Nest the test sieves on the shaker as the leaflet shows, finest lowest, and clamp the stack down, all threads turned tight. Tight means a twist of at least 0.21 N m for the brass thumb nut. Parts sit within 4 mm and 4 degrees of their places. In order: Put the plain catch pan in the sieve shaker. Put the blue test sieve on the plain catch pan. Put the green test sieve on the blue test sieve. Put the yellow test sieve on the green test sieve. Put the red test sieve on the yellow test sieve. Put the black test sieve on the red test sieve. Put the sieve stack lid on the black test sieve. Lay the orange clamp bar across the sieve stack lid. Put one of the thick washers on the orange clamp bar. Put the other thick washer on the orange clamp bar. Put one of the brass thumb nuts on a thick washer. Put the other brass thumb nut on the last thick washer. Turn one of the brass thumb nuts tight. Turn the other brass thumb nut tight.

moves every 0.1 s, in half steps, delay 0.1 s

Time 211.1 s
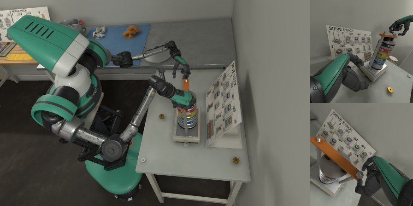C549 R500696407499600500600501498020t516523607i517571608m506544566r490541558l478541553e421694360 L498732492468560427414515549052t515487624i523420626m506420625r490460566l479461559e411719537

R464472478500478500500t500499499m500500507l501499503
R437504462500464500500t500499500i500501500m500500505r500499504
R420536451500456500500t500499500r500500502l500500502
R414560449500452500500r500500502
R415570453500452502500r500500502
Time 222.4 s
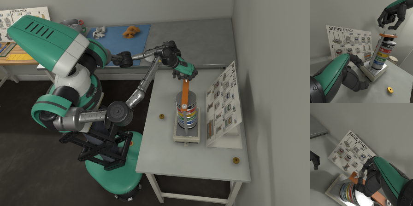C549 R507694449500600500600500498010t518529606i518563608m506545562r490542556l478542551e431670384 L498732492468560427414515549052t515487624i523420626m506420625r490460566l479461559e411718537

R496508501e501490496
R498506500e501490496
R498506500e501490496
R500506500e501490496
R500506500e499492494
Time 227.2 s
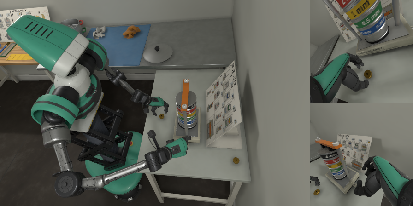C549 R488724374500568573598488512022t517521606i517572608m506544574r490540566l478539559e381696323 L463762450500600500405500470048t515485624i523422626m506421625r490460566l478461560e395737513

R493542479518496498500e496526511
R496516491
R498506499
hold
hold
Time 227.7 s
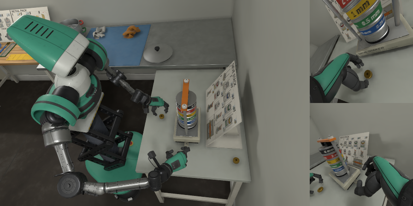C549 R486732370499560580598485513022t517521606i517572608m506544574r490540566l478539559e380699324 L463762450500600500405500470048t515485624i523422626m506421625r490460566l478461560e395737513

hold
L500514500
L501528498
L501534498
L501532498t500497500i500503500m500502500
L500528500t500498500i500501500m500501500
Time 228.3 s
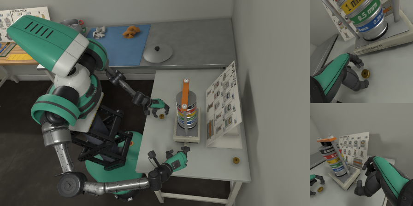C549 R486732371498560580598485513022t517521606i517572608m506544574r490540566l478539559e380699324 L463768450500600500405500470047t515484624i523422626m506422625r490460566l478461560e394737513

L498526500t500492499i500504499m500503499r500500499l501500499
Lt500497500i500503500m500504500r500500501l501500500
L500506500t500495500i500504500m500503500r500500499l500500499
Lt501490498i500506499m500505499r500500497l500500498
Lt501484497i500509498m500507498r500500497
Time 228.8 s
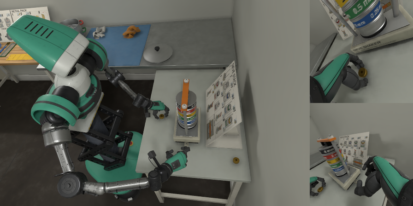C549 R486732370499560580598485513022t517521606i517572608m506544574r490540566l478539559e380699324 L463772450500600500405500470035t515477624i523428625m506426625r490460565l479461559e393737513

Lt500503501i500498501m500500501r500500501l500500501
Lt499509502i500495501
Lt499512502m500496502
Lt499501501i500503500m500502500
Lt500495500m500505500
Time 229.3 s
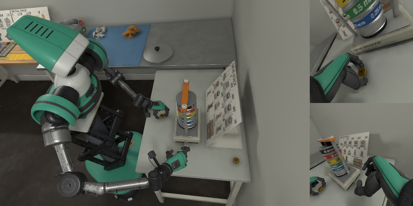C549 R486732371498560580598485513022t517521606i517572608m506544574r490540566l478539559e380699324 L463771450500600500405500470037t515479625i523427625m506427626r490460566l478461560e393737513

Li500505500
Lt500493500i500505500m500505500
Lt500494500i500505500m500505500
L500502502500500500500t500494500i500506500m500506500
Lt500497499i500501500m500501500
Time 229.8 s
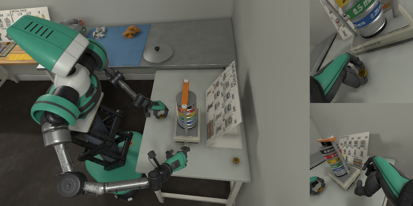C549 R486732370499560580598485513022t517521606i517572608m506544574r490540566l478539559e380699324 L463771450500600500405500470025t515475625i524435626m506434626r490460566l478461560e393737513

Lt501490498i500503499m500503499l501500499
Lt501484495i499506498m500505497r500500497l501500497
Lt502479494i499508497m499508496
Lr500500497
Lt501481495i499509498m499509497r500500497l501500498
Lm500509497l501500498
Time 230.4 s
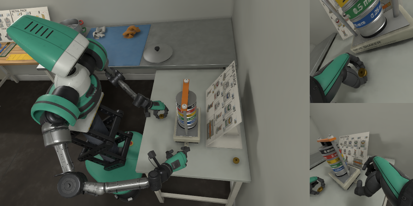C549 R486732371498560580598485513022t517521606i517572608m506544574r490540566l478539559e380699324 L463772450500600500405500470022t515473625i524435625m506434625r490460562l479461556e393737514

Lr500500497l500500498
Lr500500497l500500498
hold
Lr500499498l500499498e520492514
L502500500e549478533
L502500500e570466545
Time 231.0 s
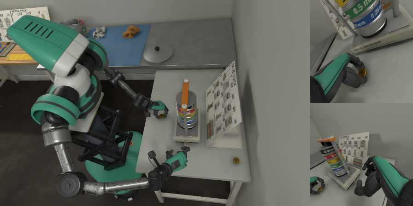C549 R486732370499560580598485513022t517521606i517572608m506544574r490540566l478539559e380699324 L463771450500600500405500470022t515472625i524435626m506434625r490460558l479460553e397735516

Lr499499499l500499499e574458544
L500500500e573452538
Le571448532
Lr500499499l500499499e568446527
L500500500e567446521
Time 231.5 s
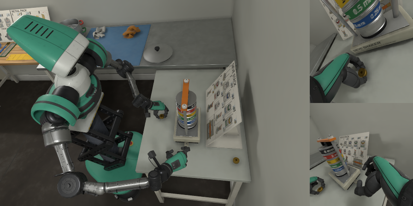C549 R486732370499560580598485513022t517521606i517572608m506544574r490540566l478539559e380699324 L463772450500600500405500470022t515472625i524435626m506434625r490459557l478459552e415724525

Lt502483495m500508497r500499499e563444516
Lt502485496i498507498r500499499e560444510
Lt502487497i499506498m500507498e557442505
Le553440500
Le552438496
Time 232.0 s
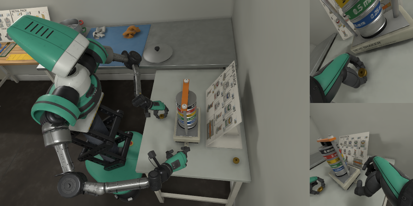C549 R486732371498560580598485513022t517521606i517572608m506544574r490540566l478539559e380699324 L463772450500600500405500470023t515472625i524435626m506434626r490457556l478458551e430709527

L500500498e549436490
Le548436486
Lt502485496i498507498m500508497e545434481
Lt502486496e544432477
Lt502484496i498508498e541430472
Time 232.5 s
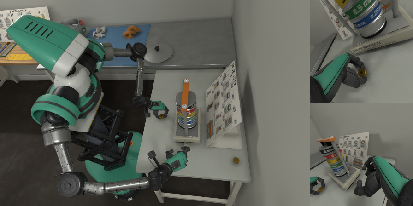C549 R486732371498560580598485513022t517521606i517572608m506544574r490540566l478539559e380699324 L463772450500600500405500470023t515472625i524435625m506434626r490457556l478458551e441693523

L500498498t502487496i499507498m500507497e539428466
Lt502485496m500508497e535428457
Lt502487496m500507497e530426454
L500488500t502484496i499508498m499508497e521432460
L500470500500500500500t502482495i499509497e510446483
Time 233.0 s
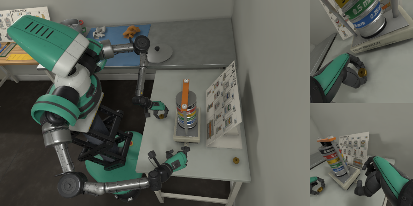C549 R486732370499560580598485513022t517521606i517572608m506544574r490540566l478539559e380699324 L463772450500600500405500470023t515473624i524435625m507434625r490457556l478458551e449675513

L502444501m499509497e502454508
L509418502t501484496i499508498m500508497e495450524
L514400505t501482495i498508498e489444533
L518388506i498509498m500509497e484438537
L520384507e480438538
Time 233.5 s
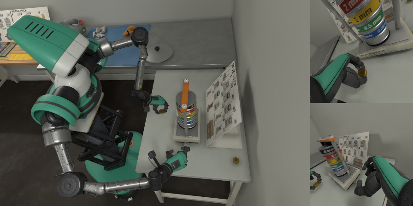C549 R486732370499560580598485513022t517521606i517572608m506544574r490540566l478539559e380699324 L465754451500600500405500470022t515473624i524435625m506434625r490457556l478458551e448662518

L523382509e476440539
L523380509500498500500e474444537
L522380507e475448533
L520382507e473452525
L522382507e473454523
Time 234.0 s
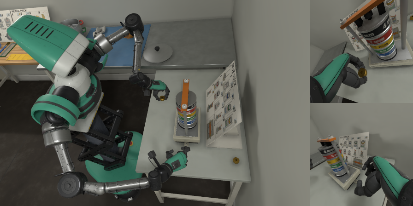C549 R486732371498560580598485513022t517521606i517572608m506544574r490540566l478539559e380699324 L471725453500600499405500469022t515473624i523435626m506435625r490457556l478458551e442648527

L521384509e474460519
L523382509e475464516
L523380509e477462508
L520382507e480464503
L520382507500498500500e480464503
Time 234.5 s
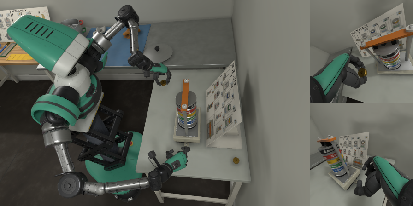C549 R486732371499560580598485513022t517521606i517572608m506544574r490540566l478539559e380699324 L477695455500600500405500469022t515473624i523435626m506435625r490457556l478458551e435639531

L520384507e485468495
L522386507e486466491
L520390507e487466487
L516406506
L509436504
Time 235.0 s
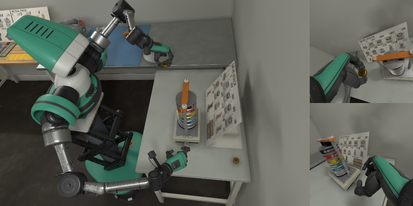C549 R486732371498560580598485513022t517521606i517572608m506544574r490540566l478539559e380700324 L482667456500600500405500468022t515473624i523435626m506435625r490457556l478458551e432631529

L507464502
L502486501
hold
hold
hold
B504500500
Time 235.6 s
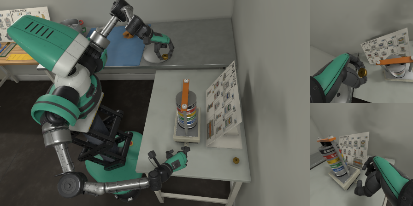C549 R486732371498560580598485513022t517521606i517572608m506544574r490540566l478539559e380699324 L483660457500600500405500468022t515473624i523435626m506435625r490457556l478458551e431629528

B512500500
B521499500
B528499501
B533499501
L504500499 B535499501
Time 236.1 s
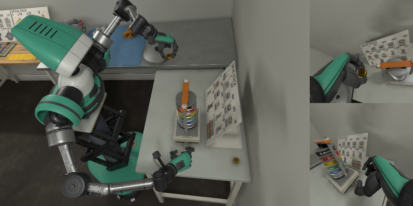C549 R495732369498560580598485513022t517521606i517572608m506544574r490540566l478539559e391700322 L492660455500600500405500468022t515473624i523435626m506435625r490457556l478458551e442629526

B533499501
B529499501
B523499500
B515499500
hold
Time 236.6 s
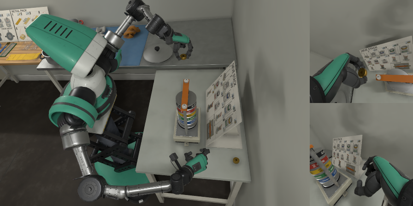C549 R510732366498560580598485514022t517521606i517572608m506544574r490540566l478539559e404699319 L506661452500600500405500468022t515473624i523435626m506435625r490457556l478458551e454629523

hold
hold
hold
hold
hold
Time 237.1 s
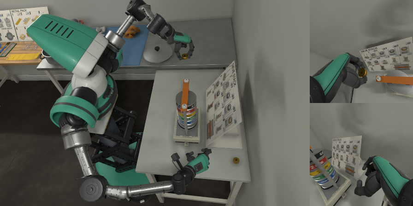C549 R510732366498560580598485514022t517521606i517572608m506544574r490540566l478539559e404699319 L506660452500600500405500468022t515473624i523435626m506435625r490457556l478458551e455629523

R500508500e499522506 L502508500e516526498
R498524500e499554513 L500522500t500482495i499509497e536566498
R499546502500500502500e498582517 L502544500500500502500e551600496
R502558501e500592518 L506558501e552614494
R504558499e500588516 L506560501e545608491
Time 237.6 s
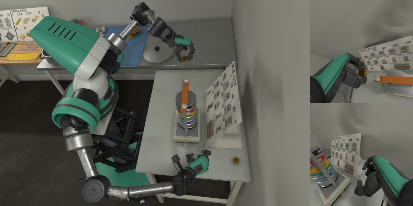C549 R510738366498560580598486513022t517521606i517572608m506544574r490540566l478539559e404713322 L507667452500600500405500468022t514473624i524436625m506434625r490457556l478458551e463646522

R500550500e501578512 L502552500e534586494
R499540502e501568506 L496540501e522560497
R498538500e501568506 L494538499e513544501
R500538500e502572508 L496538501e509538502
R500532500e502572508 L498534500e507534503
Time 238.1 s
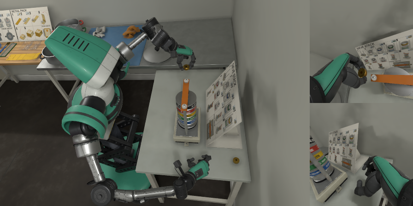C549 R510751366498560580598486513022t517521606i517572608m506544574r490540566l478539559e404732324 L507679452500600500405500468022t514473624i524436625m506434625r490457556l478458551e469662522

R500516502e503564505 L496518501e506526501
R499500502500498498500e504540507 L494502501
R498494500e501516506
R498494499500500498500 L496492501500500498500t503482495i498509497m500510496
R498502500 L498502500
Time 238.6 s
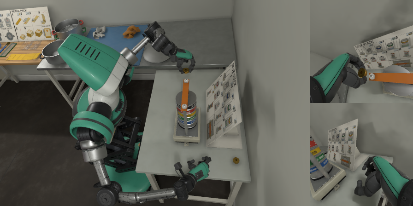C549 R510753366498560580598485514022t517521606i517572608m506544574r490540566l478539559e404741325 L507682452500600500405500468022t514473624i524436625m506434625r490457556l478458551e469665522

hold
R502502501
R516502500492498500500 L501512498e497496503
R537504501479498499500 L501524494e492492508
R567506505462496497500 L501528494e492492508
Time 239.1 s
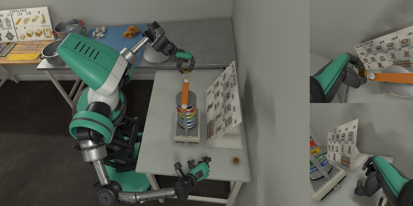C549 R512754366498563578598485515022t517521606i517572608m506544574r490540566l478539559e408739326 L507684452500600500405500468022t515473625i523436625m506435625r490457556l478458551e469665523

R593512509448496496500 L501524498e493494506
R609510509441494493500 L500514500e491490506
R613514510437494492500 L500508502e491490506
R611512509437496492500
R609512509437496492500 L498500500
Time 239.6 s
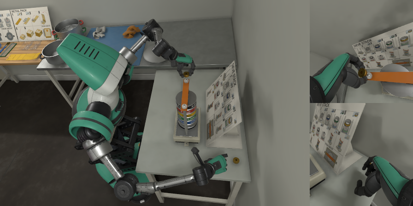C549 R536758366497591542596492525022t517521606i517572607m506544574r490540566l478539559e435729334 L507688451500600500405500468022t515473625i523436625m506435625r490457556l478458551e467663524

R596512508445496494500
R580510508454496495500
R555508506466498496500
R534504504478500495500
R519504502487500497500
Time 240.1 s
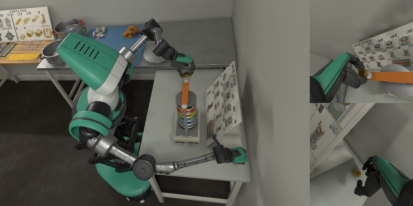C549 R556761366498600504595500530022t517521606i517572608m506544574r490540566l478539559e451718348 L507688451500600500405500468022t515473625i523436625m506435625r490457556l478458551e467663524

hold
R504500499498500499500
R500500500
hold
hold
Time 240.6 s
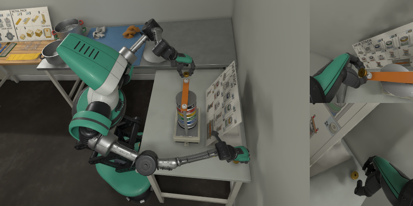C549 R558761366500600500595500530022t517521606i517572608m506544574r490540566l478539559e452718349 L507688451500600500405500468022t515473625i523436625m506435625r490457556l478458551e467663524

hold
L500500500
L500504498e496494501
L497508497e494492501
L495510497t501482495m500509496e494492501
L497510497e494492501
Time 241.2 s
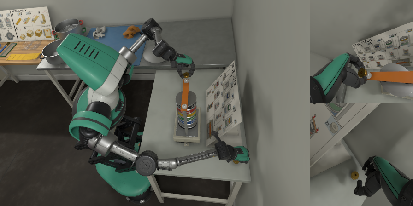C549 R558761366500600501595500530022t517521606i517572608m506544574r490540566l478539559e452718349 L506690451500600500405500468022t515473625i523436625m506435625r490457556l478458551e466662524

L500508498e493490504
L498510499e492488502
L498510500e493492504
L498510500e495494503
L500508500
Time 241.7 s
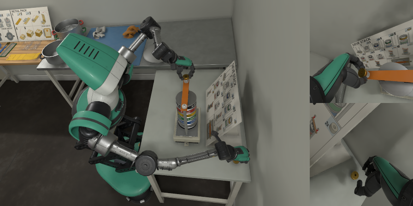C549 R558761366500600501595500530022t517521606i517572608m506544574r490540566l478539559e452718349 L506693450500600500405500467022t515473625i523436625m507435625r490457556l478458551e464660525

L500504498
L500506500
hold
L500504500
L498504500
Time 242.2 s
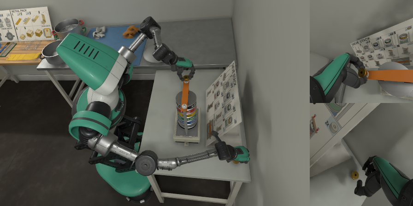C549 R558761366500600501595500530022t517521606i517572608m506544574r490540566l478539559e452718350 L506694450500600500405500468022t515473625i523436625m507435625r490457556l478458551e465660525

L498506500
L500498500
hold
hold
hold
hold
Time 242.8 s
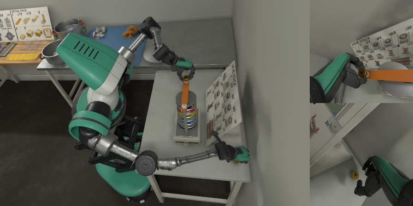C549 R558761366500600501595500530022t517521606i517572607m506544574r490540566l478539559e452718350 L506694450500600500405500468022t515473625i523436625m507435625r490457556l478458551e465660525

hold
L498500500500514500500
L498500500500532500500
L498500500500554500500
L500500500500574500500
L500500500500594500500e469544561
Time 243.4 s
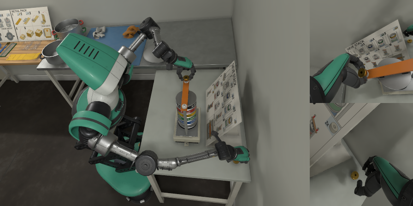C549 R558761366500600501595500530022t517521606i517572608m506544574r490540566l478539559e452718350 L506694450499600500400499501022t515473625i523436625m507435625r490457556l478458551e462665532

L498500500500610500500
L498500500500618498500
L500500502500620498500
L500500500498620500500e502530508
L500500500498618500500
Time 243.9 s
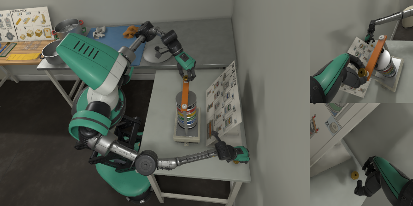C549 R558761366500600501595500530022t517521606i517572607m506544574r490540566l478539559e452717350 L506694450500600501446499584022t515473625i523436625m507435625r490457556l478458551e458676541

L500500500498618500500
L500500500500620500500
L500500500500622500500e560506432
L500500500500620500500
L500500500500610502500
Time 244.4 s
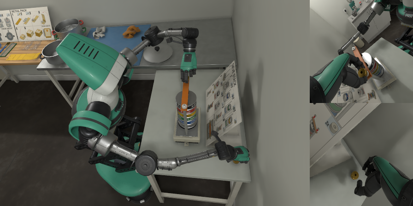C549 R558761366500600500595500530022t517521606i517572607m506544574r490540566l478539559e452717350 L506694450500600500543500590022t516473625i523436625m507435625r490457556l478458551e470678528

L500498500500594502500e545496422
L500498498500560502500
Lt499482495m500508497
hold
hold
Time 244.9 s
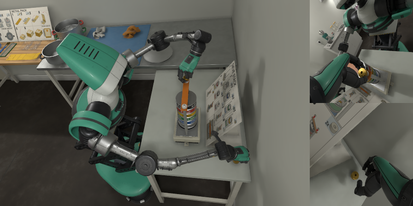C549 R558761366500600500595500530022t517521606i517572608m506544574r490540566l478539559e452718350 L506694450499600499578501562022t516473625i523436625m507435625r490457556l478458551e476678518

hold
hold
L500494500
hold
L500492498
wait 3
Rt500499504i500503506m500500504
Rt501490513i501514515m499504522
Rt502478517i503525516m498526543
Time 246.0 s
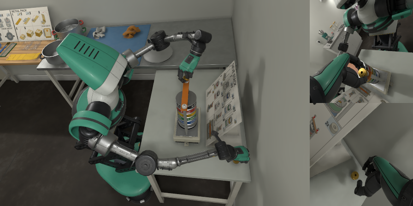C549 R558761366500600500595500530024t517521609i516574611m506544577r490540566l478539559e452718350 L506694450499600500578501562023t516473625i523435625m507435625r490457556l478458551e476678517

Rt498470512i504527510m499552545
Rt498478505i505515503m500552528
Ri505505500m502538508
Rt499496499i503503500m502521500
Rm501517497
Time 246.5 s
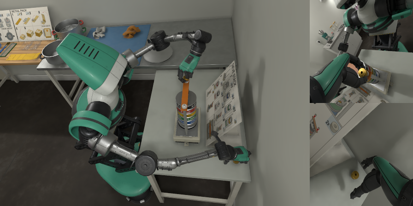C549 R557762366500600500595500530095t516490624i523602625m506596627r490540566l478539559e451718349 L506694450499600500578501562023t516473625i523435625m507435625r490457556l478458551e476678517

Rm501515496
Rt499502501i500494501m500506498
R507496504t500508501i500488501m499496498
R508498506t500511501i500485501m499492499
R508502506t500513501i500488500m499492499
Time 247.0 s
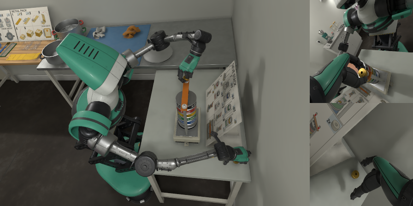C549 R557762366500600501595500530089t515492624i523596626m507597626r490540566l478539559e451718349 L506694450499600500578501563023t515473625i523436625m507435625r490457556l478458551e476678517

R508504506i500489500m500492499
R505506505i500489500m500489499
R505508503t500503498i500495500m500494499
R503508503499500502500t500507499i500495500m499495500 Lt498482495i499509498
R503508503t500510500m499497500
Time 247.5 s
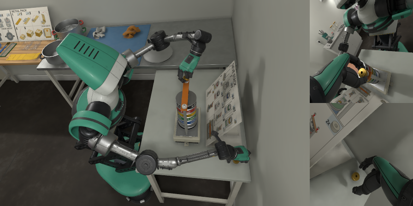C549 R559763368500600501595499530061t515505625i523581626m507581625r490540566l478539559e453718351 L506694450499600500578501563023t515473625i523436625m507435625r490457556l478458551e476678517

R502518501t500501500i500498500
R502526501t500505500i500495499m500495499r500500498l501500499
R500530502t500510499i500492499m500492499r500500497l501500497
R500528500t501517498i500490499m500491498
R500518498t501516498i499491499m500491498r500500497l501500497
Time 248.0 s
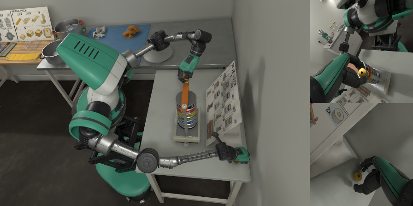C549 R559768368500600500595500530041t515517624i523573625m506573624r490540564l479539557e453719353 L506694450499600500578501563023t515473625i524436626m507435625r490457556l478458551e476678517

Rt501513498r500500497l501501498
Rt499494501i501506501m500506502r500500502l500500503
Rt499491501i501508501r500500502l500501503
Rt499490501m500508502
Rt500497501i500502501m500502501r500500502l500500502
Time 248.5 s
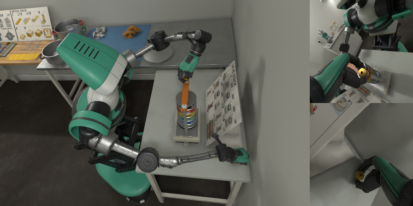C549 R559770368500600500595500530038t515520624i524574625m506573625r490540564l479540558e453719354 L506694450499600500578501563023t515473625i524436626m507435625r490457556l478458551e476678517

Ri500499500
R498498499t500502500m500499500
hold
hold
hold
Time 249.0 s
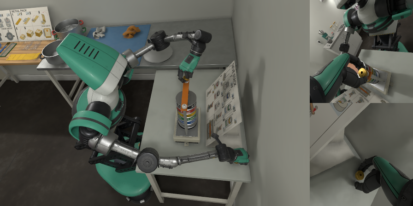C549 R559770368500600500595500530039t515520624i524573625m506574626r490540566l479539560e453719353 L506694450499600500578501563023t515473625i524436626m507435625r490457556l478458551e476678517

Rt500505500i500495500m500494500
hold
Rm500494500
Rt500504500i500495500m500494500
Rt500504500i500495500m500494500
Rt500504500i500495500m500494500
